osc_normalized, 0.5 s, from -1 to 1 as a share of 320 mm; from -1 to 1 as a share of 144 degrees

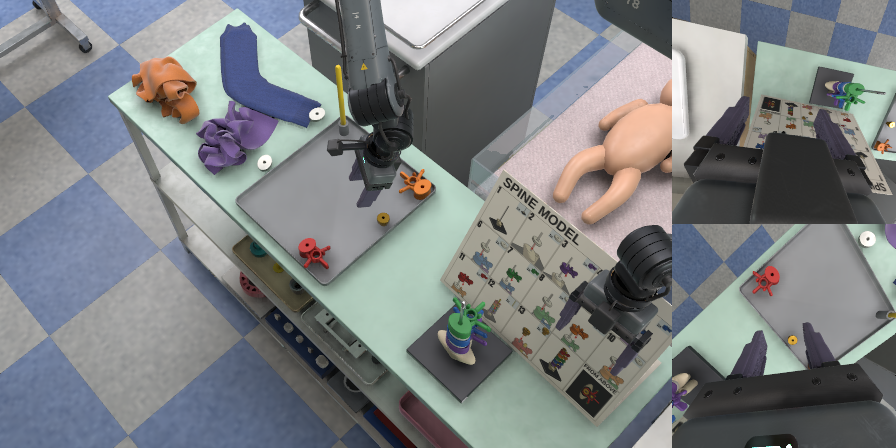R 386 -352 197, 22 -23 -95, -49 -87 10, 52. L 393 181 337, 29 0 -96, 0 -100 0, 94. Base. Camera 949 312 1504, -31 -42 -85, -73 68 -7

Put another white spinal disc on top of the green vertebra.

[0.045, -0.434, -0.052, -0.017, -0.032, -0.079, -0.10, 0.000, 0.000, 0.000, 0.000, 0.000, 0.000, -1.00, 0.000, 0.000, 0.000]
